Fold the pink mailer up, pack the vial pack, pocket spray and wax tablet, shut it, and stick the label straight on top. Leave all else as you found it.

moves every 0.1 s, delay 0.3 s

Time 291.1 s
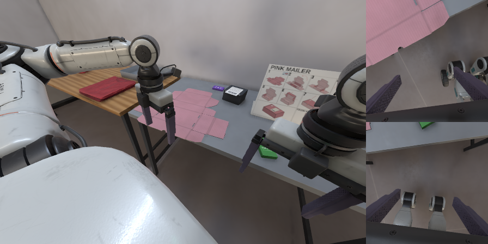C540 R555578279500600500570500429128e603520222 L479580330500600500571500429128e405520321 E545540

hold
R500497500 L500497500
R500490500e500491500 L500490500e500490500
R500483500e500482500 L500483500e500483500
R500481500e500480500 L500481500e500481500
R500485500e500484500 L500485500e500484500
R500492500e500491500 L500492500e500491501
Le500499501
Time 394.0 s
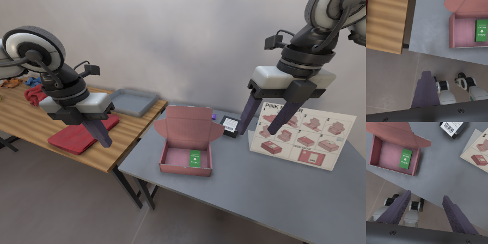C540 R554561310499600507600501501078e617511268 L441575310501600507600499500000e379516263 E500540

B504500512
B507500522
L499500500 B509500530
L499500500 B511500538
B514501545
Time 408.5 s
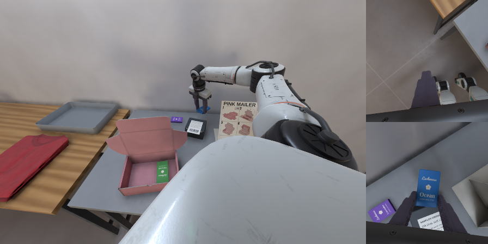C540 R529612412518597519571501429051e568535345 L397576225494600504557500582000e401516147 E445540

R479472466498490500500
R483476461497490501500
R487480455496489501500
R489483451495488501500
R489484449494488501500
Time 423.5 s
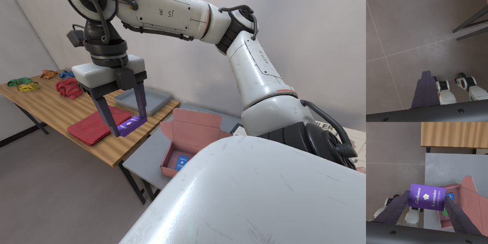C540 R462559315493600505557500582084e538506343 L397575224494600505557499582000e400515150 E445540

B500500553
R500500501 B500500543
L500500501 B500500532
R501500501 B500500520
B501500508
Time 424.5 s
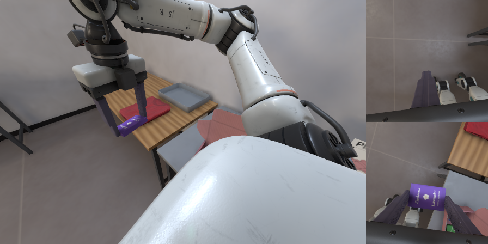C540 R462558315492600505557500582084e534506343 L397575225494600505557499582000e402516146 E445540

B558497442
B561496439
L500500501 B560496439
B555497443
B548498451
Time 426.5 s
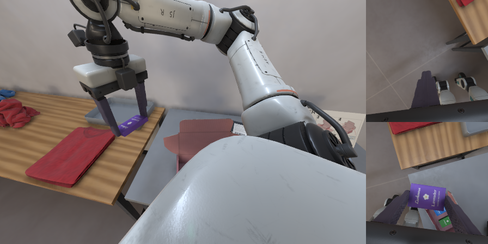C540 R463559315493600505557500582084e530506344 L397575225495600504557500582000e402515145 E445540

B475502421
B475502420
B476502420
B476502421
L500500500 B476502423
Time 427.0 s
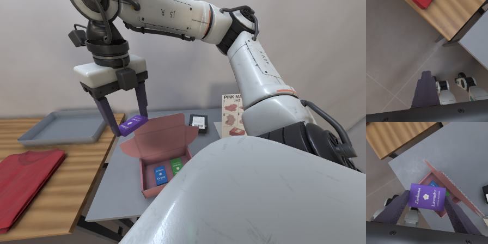C540 R463559315492600505557500582084e529506345 L397575225495600504557500582000e402515145 E445540

B477501426
B478501429
B480501434
B482501440
B483501447
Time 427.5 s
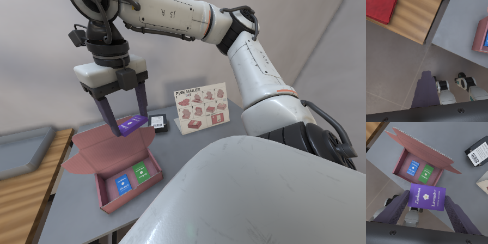C540 R463559315492600505557500582084e530506344 L397575225495600504557500582000e402515145 E445540

B485501454
B488501461
L499500499 B491500469
R498500500 B494500478
B496500488
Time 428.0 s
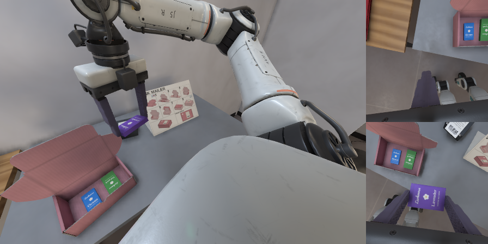C540 R463559315492600505557500582084e532506344 L397575225494600504557500582000e401515146 E445540

L500500499
hold
hold
hold
L500500500
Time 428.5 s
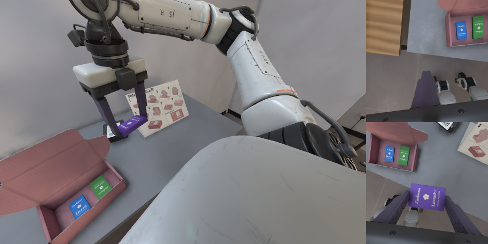C540 R463559315493600505557500582084e534506343 L397575225494600504557500582000e401515147 E445540

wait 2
R500501500 L500501500
R500505500e500505500 L500505500e500505500
R500511500e500512500 L500511500e500512500
R500518500e500518500 L500518500e500518500
R500523500e500521501 L500523500e500521500
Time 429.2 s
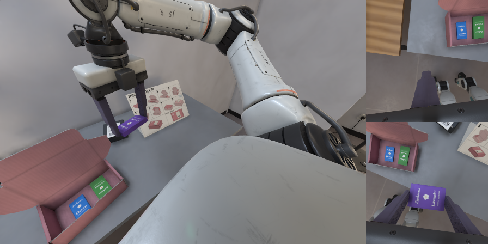C540 R463559315493600505557500582084e534506343 L397575225494600504557500582000e401515147 E445540

R500525500e500522501 L500525500e500522500
R500523500e500522500 L500524500e500522500
R500521500e500521500 L500521500e500522500
R500519500e500520500 L500519500e500520500
R500518500e500519500 L500519500e500519500
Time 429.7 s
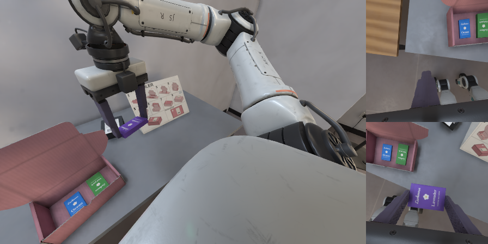C540 R463560315493600505557500582084e534506344 L397577225494600504557500582000e401516147 E445540

R500520500e500519500 L500520500e500519500
R500519500e500519500 L500519500e500519500
R500518500e500519500 L500519500e500519500
R500518500e500519500 L500519500e500519500
R500517500e500518499 L500517500e500518500
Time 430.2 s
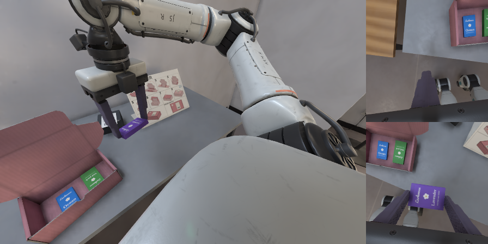C540 R463561315493600505557500582084e534506344 L397577225494600504557500582000e401516147 E445540

R500512500e500516498 L500511500e501516500
L500504500
hold
hold
hold
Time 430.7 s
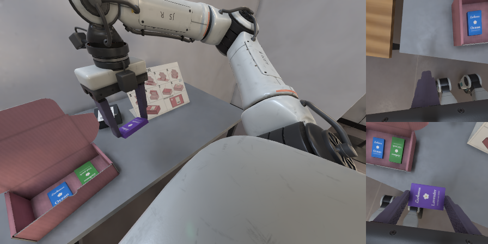C540 R463559315493600505557500582084e535506343 L397576225495600504557499582000e401515147 E445540

R500501500
E502500
E517500
E544500
E578500
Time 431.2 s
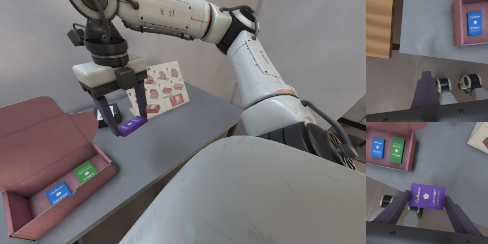C540 R463558315493600505557500582084e534505343 L397575225494600504557500582000e401515147 E445540

E609500
E628500
E634500
E625500
E602500
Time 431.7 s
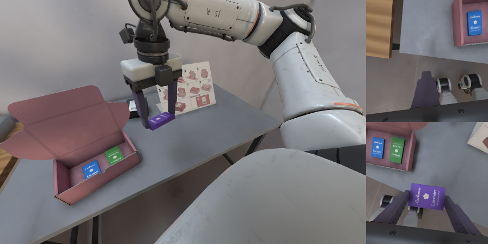C540 R489559323494600507578500563084e566505329 L401575254496600506578500563000e383515178 E461540

E568500
hold
hold
hold
hold
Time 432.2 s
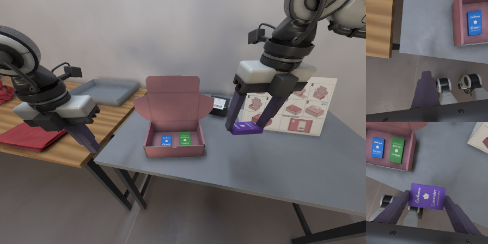C540 R548559312499600509600500505084e614505272 L436575307500600507600500505000e378515256 E497540

hold
hold
R497502502
R484509511502500500500
R469516522505501500500
R462520527506501500500
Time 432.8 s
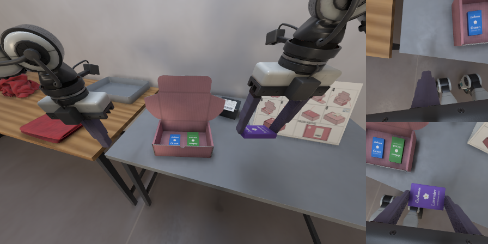C540 R552559309500600509600500500084e616505266 L441575310500600507600500500000e379515262 E500540

R462520527506501500500
R462520527506501500500
R462521527507501501500e468500521
R462521527507501501500
R462519527506500501500
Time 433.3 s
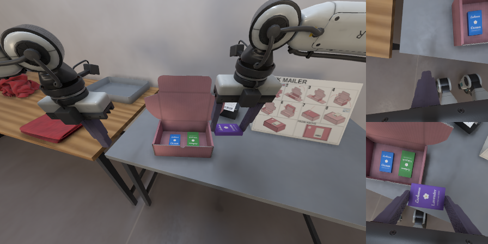C540 R535568321501599517600499499084e604505278 L441575310500600507600500500000e379515262 E500540

R462519527506500500500
R462520527507501500500
R462520527507501501500
R465518525506501501500
R478511516
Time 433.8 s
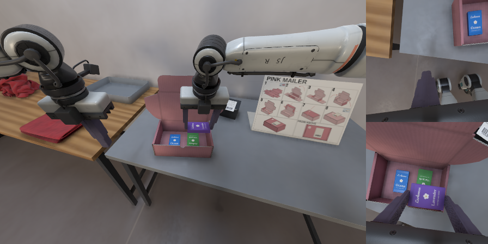C540 R514579336502596527600499497084e585507289 L441575310500600507600500500000e379515262 E500540

R493503506502500500500
hold
hold
R500500500
hold
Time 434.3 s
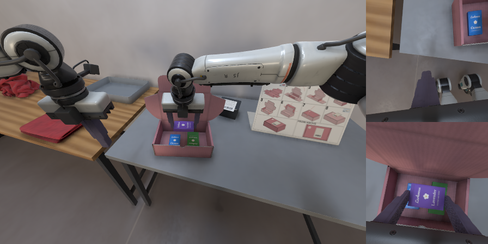C540 R502585344502594534600500496084e570512294 L441575310500600507600500500000e379515262 E500540

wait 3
R500518499
R500535499
R500540500
R500535500e497514504
R499528500e497511503
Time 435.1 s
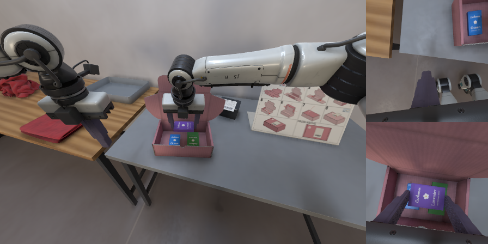C540 R502588344502594534600500496084e570513295 L441575310500600507600500500000e379515262 E500540

R499520500500500500514e498508502
R500511500500500500500
L500501500
hold
hold
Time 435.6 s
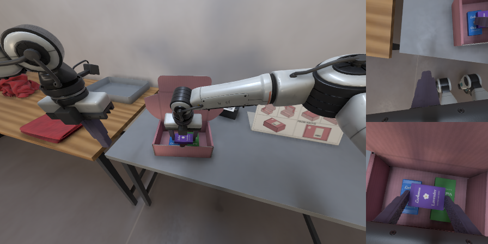C540 R502605344502594534600500496084e568521297 L441575310500600507600500500000e379515262 E500540

hold
hold
hold
R500478500 L516507516500501494500
R500456499500500500478 L531513532500502488500
R500450496500501501500 L536516537500502485500
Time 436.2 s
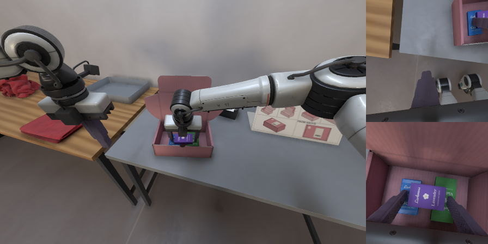C540 R502607344502594534600500496098e568521297 L441575310500600507600500500000e379515262 E500540

R501456488500502501500 L537515537501503485500
R501469473500505501500 L537515538501503485500
R501481459499509502500 L537515537501502485500
R501485457499512503500 L534517535501502486500
R502483461499514504500e506481490 L530518531502502487500e516516517
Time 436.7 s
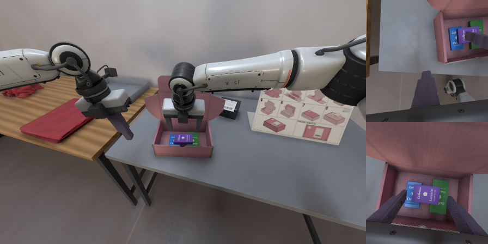C540 R502587342501594534600501495098e571512294 L455582325520598506598480497000e385520271 E500540

R503478472499517505500 L519521519501501492500
R503473483499520507500 L506521507
R502467495498524508500 L500514502
R503464503498526508500 L498508501501499500500
R503463508498527508500
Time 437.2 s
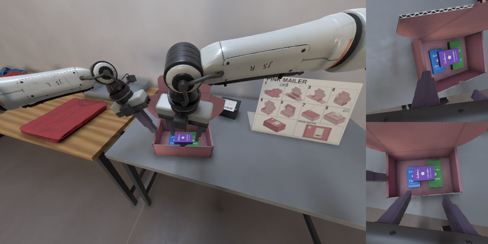C540 R503576322503594534595508471076e575501289 L471591341542591505591459493000e394528281 E500540

R503462508499527508500
R503462508499527508500
R503463508499527508500
R502464510499526508500e494485490
R502466513499525508500
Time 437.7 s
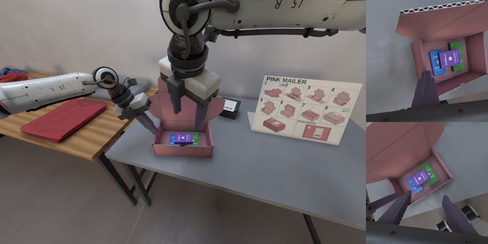C540 R505556322503595530568520430076e576494284 L472593342543590506590457493000e393530281 E500540

R503472520499522507500
R502479527500519506500
R501486537500516505500
R501493544500513504500
R501500549500510503500
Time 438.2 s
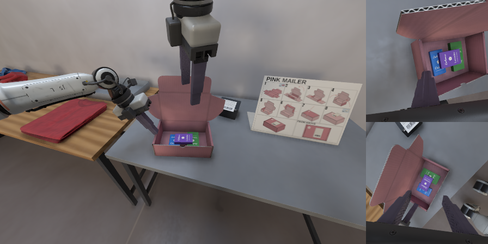C540 R506537329502596526524525406076e572488281 L472593342543590506590457493000e393530282 E500540

R501504548501508502500
R501515537501505501500
R500525524501502501500
R500531516
R501530511501500500460
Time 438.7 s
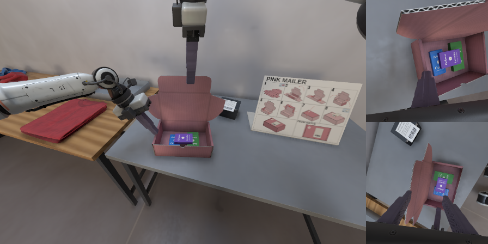C540 R507533351501597525498525403076e557493285 L472593342543590506590457493000e393530281 E500540

R500519507501500500460
R500507503500500500460
R500501501500500500500
R499501500500500500460
R499501501500500500460
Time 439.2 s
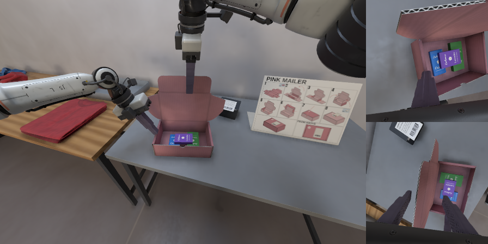C540 R507547359501597526496526403076e557500289 L472593342543590506590457493000e393530281 E500540

R500501501500500500464
hold
R500500501
hold
hold
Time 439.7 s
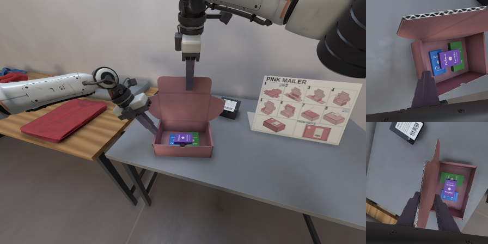C540 R507547359501597526496526404036e557500289 L472593342543590506590457493000e393530281 E500540

hold
hold
hold
hold
hold
hold
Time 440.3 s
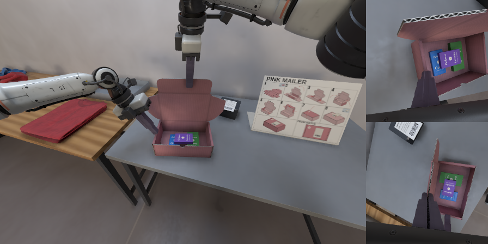C540 R507547359501597525496525403002e557500289 L472593342543590506590457493000e393530281 E500540

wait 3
R500500503
hold
R500500503
hold
hold
R500501501509500499500
R500502499517500499500e533482490
R500504496521500499500
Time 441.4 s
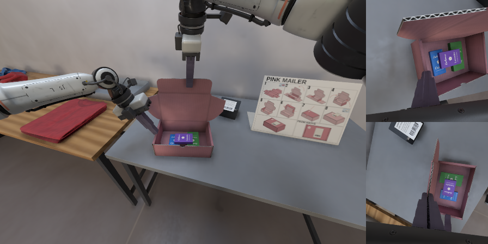C540 R507547359501597525496525403002e556500289 L472593342543590506590457493000e393530281 E500540

R500504496522500498500
R500505496523500498500
R500506496524501498500
R500507496524501498500
R500507497523501498500
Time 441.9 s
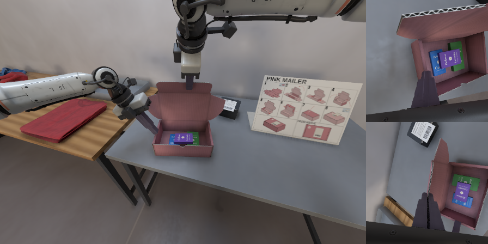C540 R507548357502583556497556417002e570492284 L472593342544590506590457493000e393530281 E500540

R501508498522501498500
R501508499523501498500
R501509500523501498500
R501509501522502498500
R501509502522502498500
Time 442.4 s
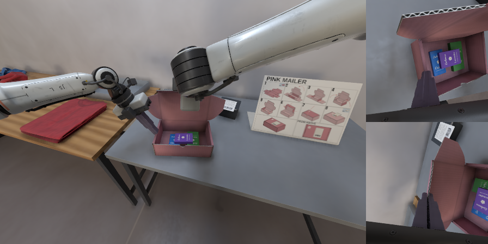C540 R507551354502549587498587451002e572486279 L472593342544590507590457493000e393530281 E500540

R501510502523502498500
R501508501519502499500
hold
R501502502501502500500
hold
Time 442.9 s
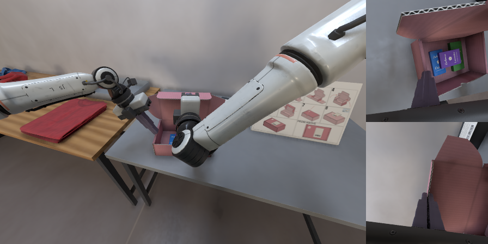C540 R507555354502505600500600495002e557494286 L472593342544590507590457493000e393530281 E500540

hold
R501497497487502500522 L499492491499498501540
R501491492474502500500 L498477480498496502540
R501487489470502501500 L498471467498493502540
R501484490471501501540e533476479 L497478458497490501538
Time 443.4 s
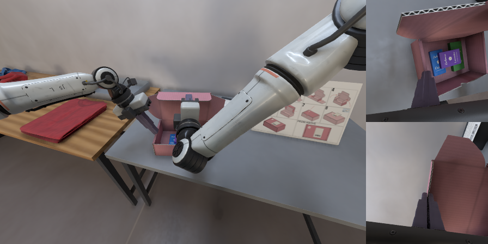C540 R507555353503504600500600496002e553497287 L472592342543590507590457493000e393530281 E500540

R499479488473500501530 L496483461495487501500
R498475481475500501514 L495483470494485502500
R501478469479500502500 L495483484493481502500
R505483458484500502500 L494482496492478502500e503483497
R509493453489499501500 L493481506491476503500
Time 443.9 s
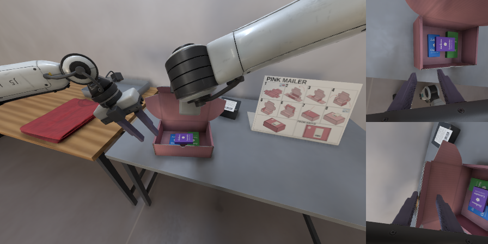C540 R507547347504555583498583445050e572484277 L470580323539592509591460513050e385523272 E500540

R513501454491499501500 L493480512491474503500
R520508465489500502500 L493481513491473503500
R527512480485500502500e531510496 L492481513491473503500
R534517498480499503500e536521502 L492480513491473504500
R539520511476499504500e536530508 L493480514491474504500
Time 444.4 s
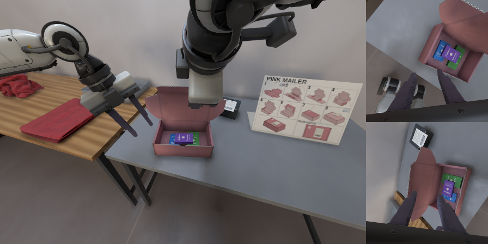C540 R511541324500575566497566425050e583479269 L467570324530595511576469557050e386515271 E500540

R542521519475499505500e529533511 L494482516492475503500
R540519523477499504500 L493484518493476503500
R534515528480499503500 L494486524493478502500
R528511534484499503500 L495490531494482502500
R521508541488499502500 L496495539496486502500
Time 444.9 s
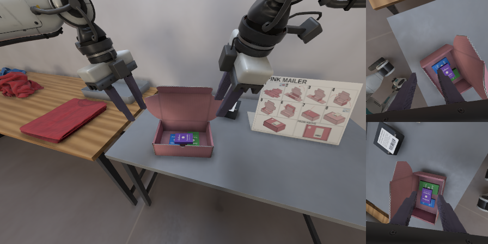C540 R530550327492595531495531405050e601492270 L462559332520598507539486591050e395506275 E500540

R515505545492499501500 L496498545497488502500
R509502542495500500500 L497501542498491501500
R507501538498500500500 L498502536499494501500
R504503533499500500500 L499505531500495501500
R501513523 L502515521500497501500
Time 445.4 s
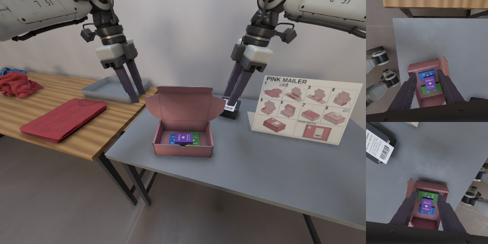C540 R543555347486599505496504400050e595502282 L460555351515599501511497599050e412504285 E500540

R498524514500500499500 L503525512500498501500
R497529507 L503529506
R496528503 L503528502
R498517501 L502517500
hold
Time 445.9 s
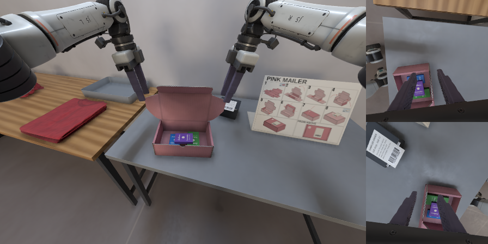C540 R544562360486599501496501400050e582509291 L461563363514599500503499600050e429511293 E500540

hold
hold
hold
hold
R500500499
hold
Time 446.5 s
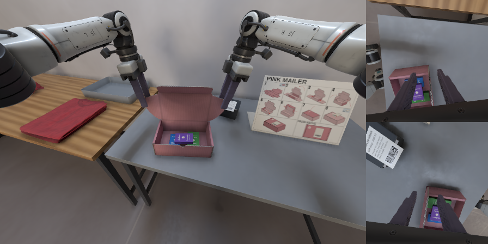C540 R543569360486599502496501400050e583512291 L461569363514599501503499600050e426514293 E500540

R500500499
hold
hold
R500500500500500500460 L500500500500500500460
R501500500501500500460 L501501500501501500460
R501500499501501500460e504495497 L501501501501501500460e499496498
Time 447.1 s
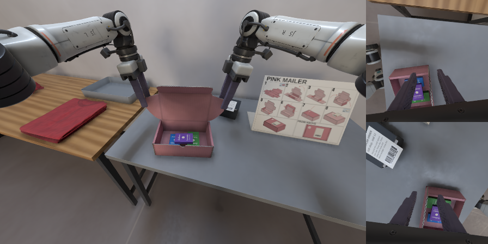C540 R543569360486599502496501400050e584512291 L461569363514599501503498600050e426514293 E500540

R501500499501501500500 L501500501501500500500
R500500499501502500460 L501499500501499500500
R499501494501510500473 L501500495502491500464
R498500490502519501500 L501501490502481499500
R498499487503523501500 L501501487502477498500
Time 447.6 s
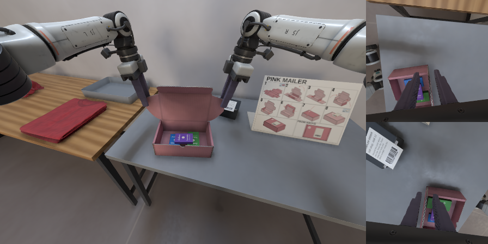C540 R543569360486599504495503400016e585511290 L462569364514599502504497600025e426512293 E500540

R497501487502523501500 L502501487502477498500
R496501490501523502500 L503501488501477498500
R495501491501523502500 L504501489500476498500
R494501491501523502500 L505501490500476498500
R493501491501522502500 L505501490500477498500
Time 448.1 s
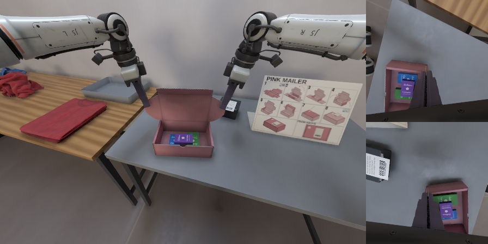C540 R542569354488598513460507409002e594507285 L463569358513598512468493595002e414508287 E500540

R492501491501522502500e500489494 L506501489501477497500
R492502492502522502500 L507502489502477497500
R492502491503522502500 L508502489503477497500e498488492
R491503492504522503500 L508503490503477496500e499487491
R490503492504521503500 L508503490504478496500
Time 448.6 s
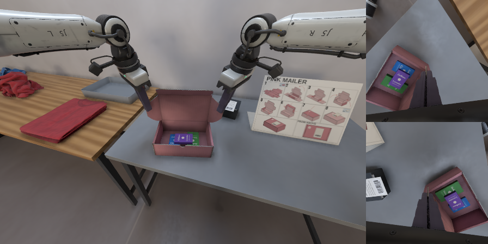C540 R538570349491597520425507434002e596503281 L465570352510597520430493571002e409503283 E500540

R490504492505521504500 L508504490505478496500
R491505492506520504500 L509505490506478495500
R491505492507520504500 L510505490507479495500
R490507492509519505500 L509507489509480494500
R491509492511517506500e492487495 L508509489511482494500
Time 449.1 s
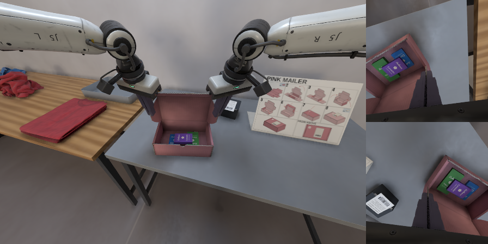C540 R533571345496594533405506470002e596497278 L470572347505594532406493535002e409496278 E500540

R493512491513514505500 L507512489514485495500e508489496
R495515490516510504500 L505514489516488496500e505498502
R498518489519506502500e496505507 L502518488519492497500e504508508
R500520490521502501500e496517516 L500520489521496499500e504519516
R502522492521500499500 L499521491522499501500e511525523
